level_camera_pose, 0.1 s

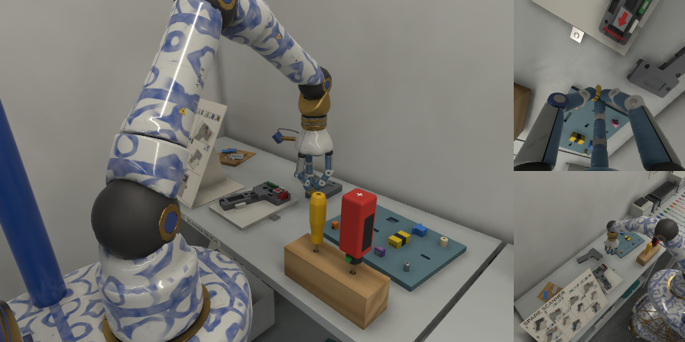R 120 410 805, -1 100 0, 79 0 62, 6, tips 0 -14 147, 7 5 146, -7 5 147. Base. Camera 1303, -2 42 91, 100 5 0
R530602451499600500579500562006t500500500i500500500m500500500 B500500500

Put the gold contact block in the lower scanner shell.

R520602458499600500578501562000t500508496i498494498m502495498
